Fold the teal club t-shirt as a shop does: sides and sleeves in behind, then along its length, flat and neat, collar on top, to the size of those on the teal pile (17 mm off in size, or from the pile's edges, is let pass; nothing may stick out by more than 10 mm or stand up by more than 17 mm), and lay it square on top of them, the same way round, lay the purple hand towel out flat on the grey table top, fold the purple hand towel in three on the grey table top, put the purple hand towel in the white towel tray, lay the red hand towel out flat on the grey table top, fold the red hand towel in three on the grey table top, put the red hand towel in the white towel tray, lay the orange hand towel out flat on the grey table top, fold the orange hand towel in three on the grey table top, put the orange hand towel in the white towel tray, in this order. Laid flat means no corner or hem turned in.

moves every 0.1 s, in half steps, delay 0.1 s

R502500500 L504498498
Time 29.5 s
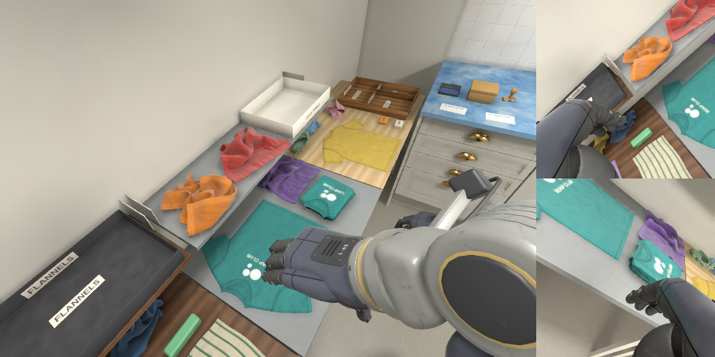C544 R604693369500600500424500565096t515488623i521606624m504606625r487607622l472604602e670680303 L510582291500600500576500435096t515512623i521394624m504394625r487393622l472396602e529590224

B503499501
B510495503
L500500502 B520490506
B530486509
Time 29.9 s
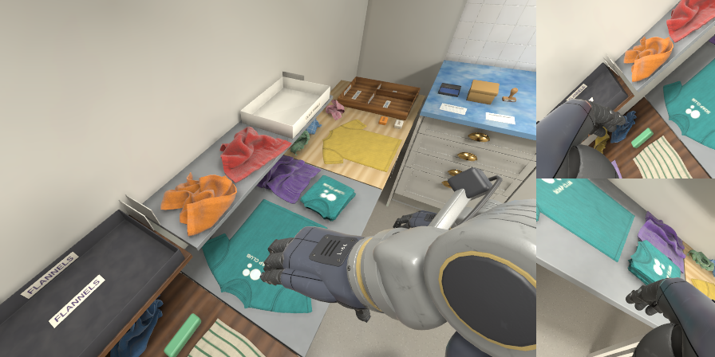C544 R602692371500600500423500564096t515488623i521606624m504606625r487607622l472604602e667680308 L508581292500600500577500436096t515512623i521394624m504394625r487393622l472396602e527590228

B538483512
B544479513
R500500502 B549477515
B551476516
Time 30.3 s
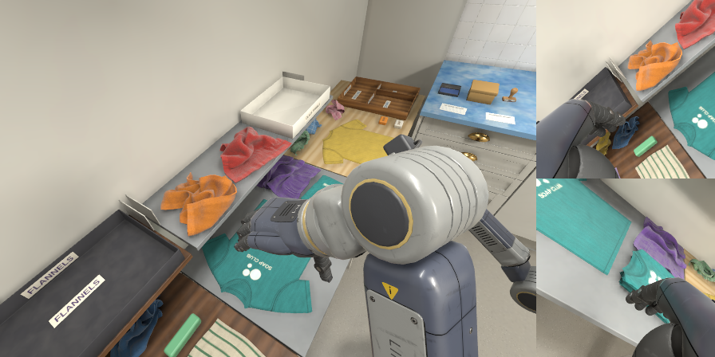C544 R588693390500600500421500561096t515488623i521606624m504606625r487607622l472604602e656680327 L497582308500600500579500439096t515512623i521394624m504394625r487393622l472396602e519590242

B551476516
B550477515
B547479514
B542481513
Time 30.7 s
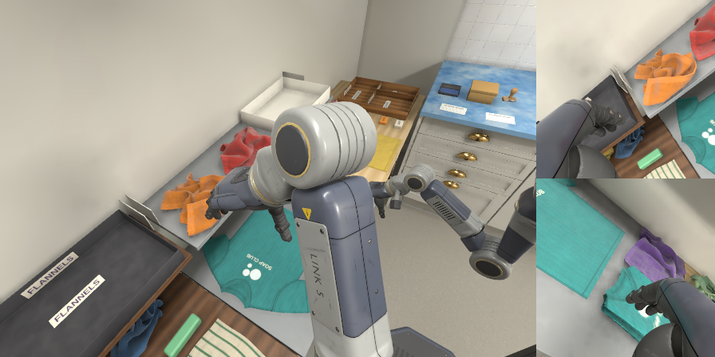C544 R571693409500600500418500557096t515488623i521606624m504606625r487607622l472604602e642680349 L484582323500600500582500443096t515512623i521394624m504394625r487393622l472396602e509590257

B535484511
B526488508
B516492505
B507496502
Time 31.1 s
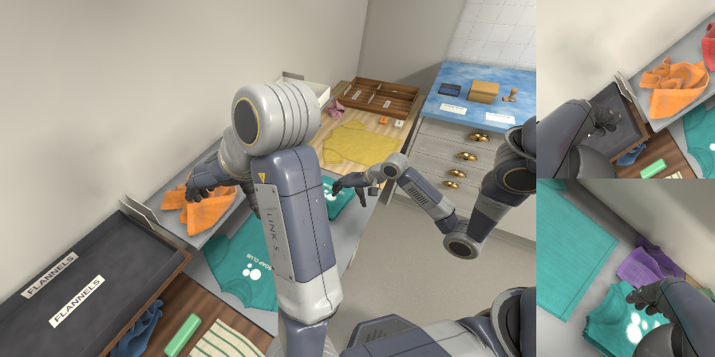C544 R560693419500600500416501555096t515488623i521606624m504606625r487607622l472604602e634680361 L476582331501600500584499445096t515512623i521394624m504394625r487393622l472396602e504590265

hold
hold
hold
hold
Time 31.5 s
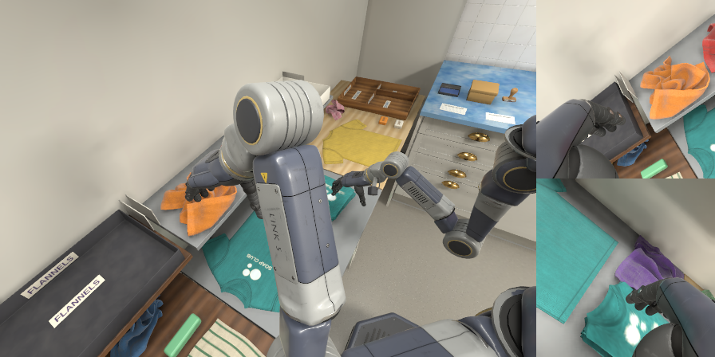C544 R561692418500600500416500555096t515488623i521606624m504606625r487607622l472604602e634680361 L477581329500600500584500445096t515512623i521394624m504394625r487393622l472396602e504589266

hold
hold
hold
hold
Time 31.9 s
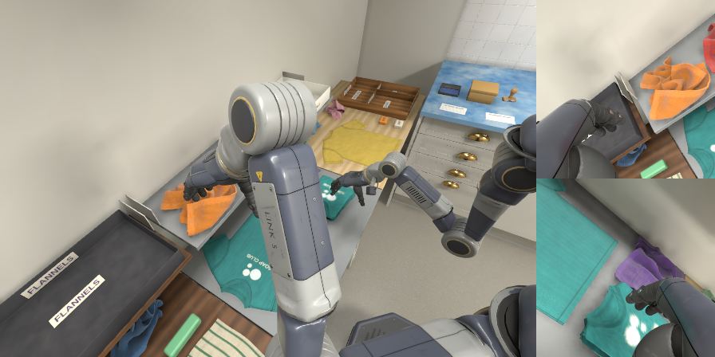C544 R561693419500600500416500555096t515488623i521606624m504606625r487607622l472604602e634680362 L476582330500600500584500445096t515512623i521394624m504394625r487393622l472396602e503590266

hold
hold
R500508500e498510502 L502508500e500510502
R500524500e498526502 L502524502e500526502
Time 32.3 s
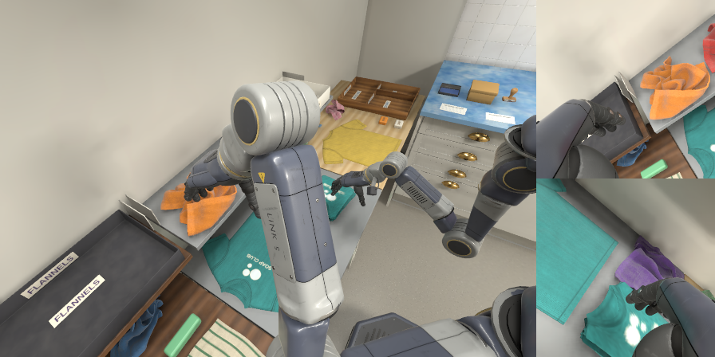C544 R561693418500600500416500555096t515488623i521606624m504606625r487607622l472604602e634680361 L476582330500600500584500445096t515512623i521394624m504394625r487393622l472396602e503590266

R502540500e498538500 L502538500e500540502
R504546500e500542500 L502544500e500546500
R504542500e500542502 L504542498e500544500
R502532500e496540504 L504532498e500536502
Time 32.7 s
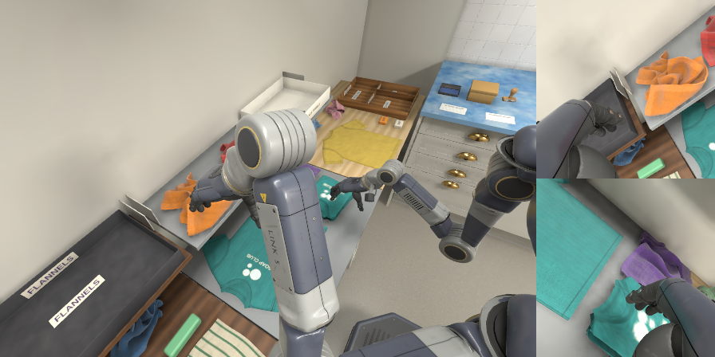C544 R561703419500600500416500555096t515488623i521606624m504606625r487607622l472604602e634689361 L476592330500600500584500445096t515512623i521394624m504394625r487393622l472396602e503600266

R502516498e494524504 L504516500
hold
hold
R502500500
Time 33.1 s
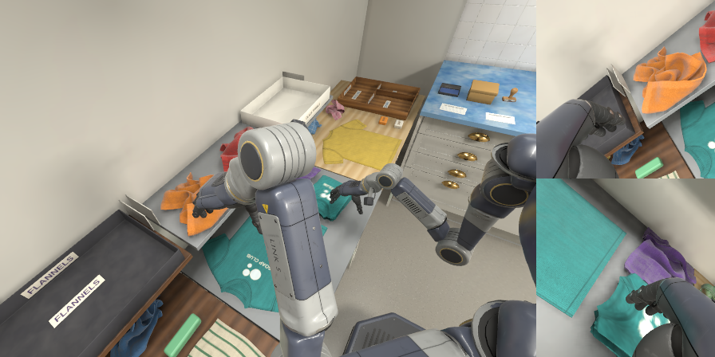C544 R561705419500600500416500555096t515488623i521606624m504606625r487607622l472604602e634692362 L476594330500600500584500445096t515512623i521394624m504394625r487393622l472396602e503602266

hold
Rt500501501i500499501m500498500r500498500l500499501 L502502498t500499500i500501500m500502500r500502500l500501501
R490500500t500504501i500498501m500499500 L502532502t500496501i500502501m500501500e500512480
R476500498i500497501r500499500l500499500 L502572508i500502501l500501500e502526452
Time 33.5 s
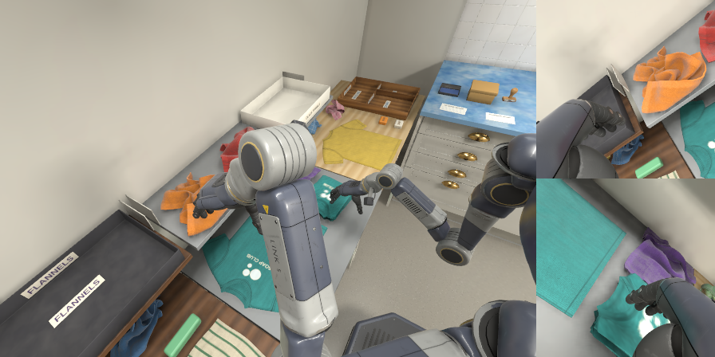C544 R560705419500600500417500555096t515490623i521604625m504605625r487605622l472603603e633692362 L476597330500600500584500445096t515510623i521396625m504395625r487395622l472397603e503603264

R466498496m500497500r500497500l500498501 L500596510i500503501m500503500r500503500l500502501e506528440
R466498494t500503501i500497501m500498500r500499500l500501500 L500602510t500497501m500502500r500502500l500499500e506536450
R468500496i500497500m500495500r500496500l500499501 L502598508i500502500m500501500r500504500l500502501
R468500496t500506501i500498500m500499500r500495500l500495502 L502594510t500491502i500501500m500501500r500504500l500504502
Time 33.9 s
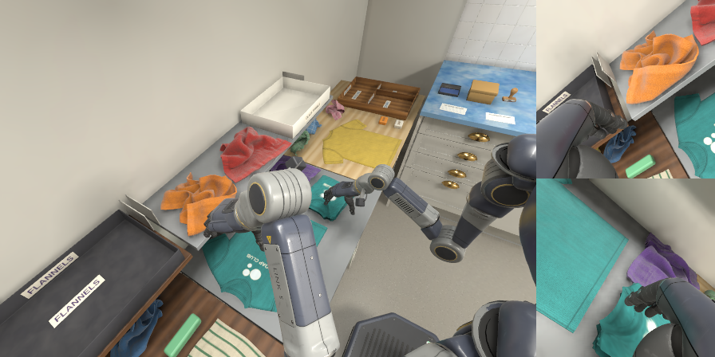C544 R551705418500600500416500555092t515494625i521600626m504601625r488602622l472602604e629692365 L476621333500600500584500445092t515506625i521402627m504397625r488399622l472400605e504612254

R470500496t500500499i500501500m500499500r500499500l500498501 L502592512t500497500i500499499m500505500r500504500l500502501
R472500498t500503500i500499500m500498500r500495500l500496502 L502590510t500498499r500504500l500502501e506556486
R472502498t500513502i500491501m500494500e482494508 L502588508t500500499i500496498m500505500r500504500e508550486
R472502496t500505500i500496500m500495500l500501500 L502586508t500498499i500498498m500505500r500504500l500502501
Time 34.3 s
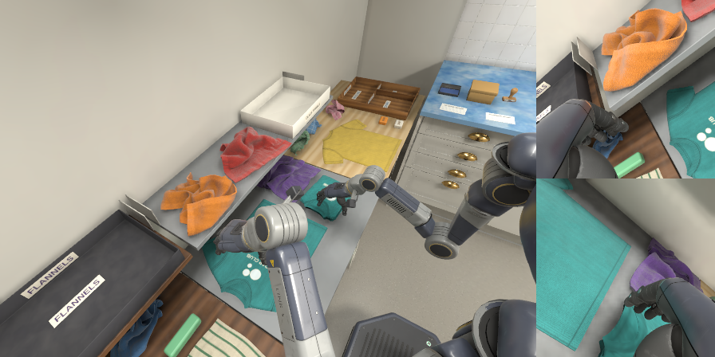C544 R545706417500600500416500555084t515499625i521597626m504599625r488597622l472598606e625691367 L476639335500600500584500445084t515502625i521405627m504402625r488403622l473404607e506625251

R474500498i500498499m500495500r500497500l500498501 L502584508t500497500i500503498m500505500r500503500
R474498498i500499499m500495500r500496500l501497501 L502578508t500491501i500496499m500502500r500501500l499500500
R476502498t500501499i500497499m500495500r500496500l501496502 L502578508t500499500i500493498m500501500r500501500l500501500e512542494
R478502500t500505500i500498500m500499500r500495500l500495502 L500576508t500497500i500501499m500505500r500505500l500504501
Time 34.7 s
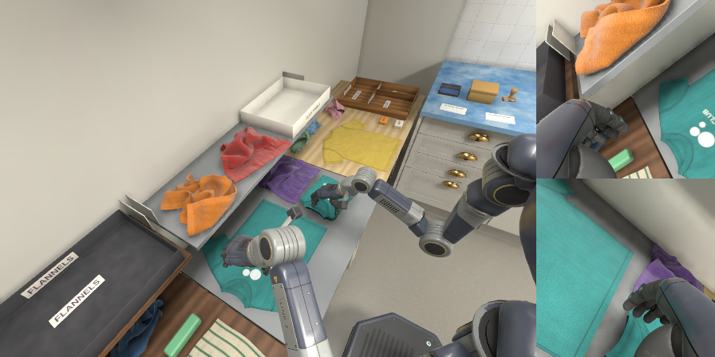C544 R538706417500600500416500555075t515502624i521592625m504592625r488592622l473593608e621691369 L475660337501600500584499445079t515497625i521401626m504406625r488406621l473408608e508636250

R480500500t500517500i500492501m500496500 L500572506t500498499i500509499l500503501
R480502498t500504500i500494500m500495500r500496500l500496501 L502570506i500509499m500505500r500505500l500502501
R480502500r500497500 L502568506i501500500m500501500l499499500e514534498
R482502502t500501500i500501500m500499500r500496500l500496500 L500566506t500487500i500503501m500505500r500505500l499501500e514530498
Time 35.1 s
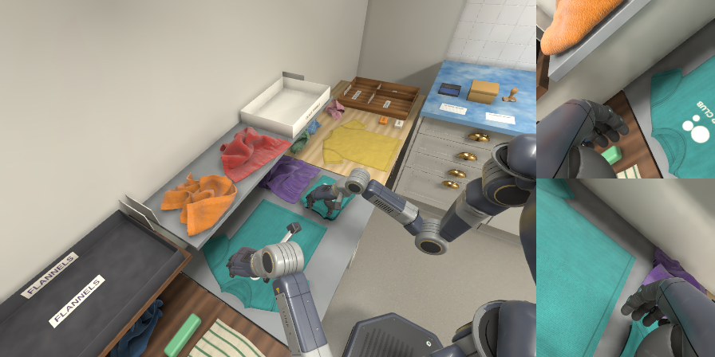C544 R533707417500600500416500555063t515509624i521586625m504587625r488587622l473589609e617690370 L475676339501600500583500445069t515494624i521409626m504411625r488412621l473411609e511645249

R484502502t500499500i500499500m500499500r500499500l500498500 L500562506t500496500i500505500l500502500e514530500
R486502502t500503500i500497500m500499500r500496500l500496500 L500560504t500497500i500504499m500505500r500505500l500503500e514530502
R488502502t500512499i500491500m500496500 L500558504t500498500i500497500m500501500r500502500e512528504
R490502502t500503500i500496500m500495500r500495500l500496500 L500556504t500487499i500501500m500503500r500502500l500502500e512526502
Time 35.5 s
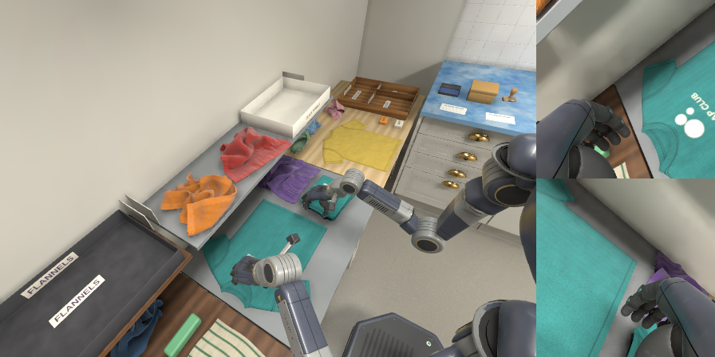C544 R530707417500600500416500555056t515513624i521583625m504586625r488584622l473584609e615689372 L474688340501600500584499445059t515488624i521413625m504416625r488417621l472415610e514651249

R490502504t500501500i500496500m500495500 L500552504500500502500t500498500i500505500m500504500r500503500l500503500
R490502504t500499500i500499500m500499500r500497500l500498500 L500548502t500501500i500510499m500505500r500504500l500504500
R492504504t500507500i500496500m500499500 L500546502t500496500i500502500
R494506504t500501500i500498500m500496500r500498500l500498500 L498544502t500501500i500501500m500501500r500501500l500499500
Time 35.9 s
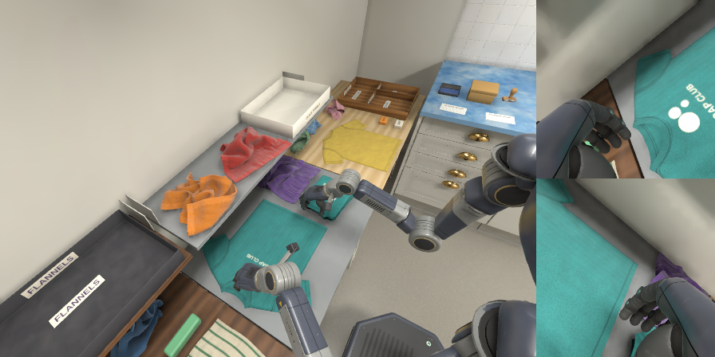C544 R528708418500600500416500555049t515517624i521579625m504582625r488580622l473582609e613688372 L474699340500600500584500445048t515483624i521419625m504421625r488420622l472419610e517656250

R496510506t500504500i500497500m500497500 L498544502t499500500i500502500m500501500r500502500l500501500
R496512506t500498500i500499500r500498500l500498500 L500542502t500496500i500506500m500503500l500502500
R496514506m500498500 L500538502t500501500i500504500m500502500e506510504
R496518504t500499500i500499500r500498500l500499500 L500536502t500496500m500502500r500502500l500502500
